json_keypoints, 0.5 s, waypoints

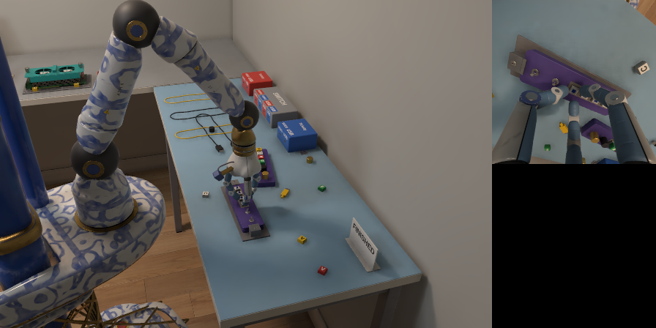R 379 -178 51, 1 0 -100, 46 89 0, 21, tips 0 -18 146, 16 9 147, -16 9 147. Base. Camera -258 -909 806, 55 63 -55, 76 -66 1
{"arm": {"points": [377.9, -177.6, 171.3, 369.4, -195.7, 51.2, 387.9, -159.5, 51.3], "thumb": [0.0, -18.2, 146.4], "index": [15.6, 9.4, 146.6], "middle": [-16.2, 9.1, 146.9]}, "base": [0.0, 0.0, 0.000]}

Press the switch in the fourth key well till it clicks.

{"arm": {"points": [378.0, -177.6, 167.7, 373.6, -187.5, 47.7, 383.8, -167.6, 47.8], "thumb": [0.0, -10.1, 146.4], "index": [6.9, 4.6, 146.7], "middle": [-6.7, 3.4, 147.0]}, "base": [0.1, 0.0, 0.000]}
